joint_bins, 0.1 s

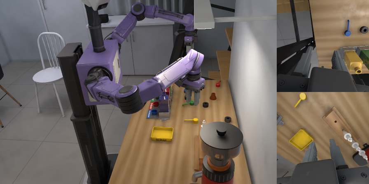R joints 107 56 85 99 -37 -121 35, 510 -265 235, 0 1 -100, 76 -65 -1, 32. L joints 139 35 30 81 -20 -90 21, 570 320 232, 0 0 -100, -39 -92 0, 46. Torso joints 705. Base. Camera 370 -1279 905, -9 86 -51, 99 5 -10

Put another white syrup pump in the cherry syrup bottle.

126 132 129 118 126 126 113 86 128 128 128 128 128 128 128 125 128 128 128 128
